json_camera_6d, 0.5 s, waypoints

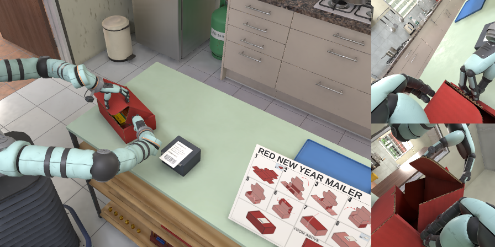R -208 4 1413, -22 9 97, -25 -97 3, 0, tips 11 38 103, 18 41 105, 4 42 105. L -275 -82 1364, 9 66 74, -90 38 -23, 71, tips 13 3 104, 18 -81 105, 3 -80 105. Base. Camera 1102, 1 -70 -71
{"right": {"position": [-0.208, 0.004, 1.413], "rotation": [-0.941, 0.237, -0.240, -0.252, -0.967, 0.032], "gripper": 0.000, "thumb": [0.011, 0.038, 0.103], "index": [0.018, 0.041, 0.105], "middle": [0.004, 0.042, 0.105]}, "left": {"position": [-0.275, -0.082, 1.364], "rotation": [0.432, 0.646, -0.629, -0.898, 0.375, -0.230], "gripper": 0.071, "thumb": [0.013, 0.003, 0.104], "index": [0.018, -0.081, 0.105], "middle": [0.003, -0.080, 0.105]}, "base": [0.000, 0.000, 0.000]}

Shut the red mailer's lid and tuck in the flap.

{"right": {"position": [-0.210, 0.011, 1.424], "rotation": [-0.941, 0.233, -0.246, -0.251, -0.967, 0.047], "gripper": 0.000, "thumb": [0.014, 0.041, 0.103], "index": [0.018, 0.038, 0.104], "middle": [0.004, 0.037, 0.105]}, "left": {"position": [-0.271, -0.084, 1.369], "rotation": [0.432, 0.644, -0.631, -0.894, 0.398, -0.206], "gripper": 0.070, "thumb": [0.013, 0.001, 0.105], "index": [0.018, -0.081, 0.105], "middle": [0.003, -0.081, 0.105]}, "base": [0.000, 0.000, 0.000]}
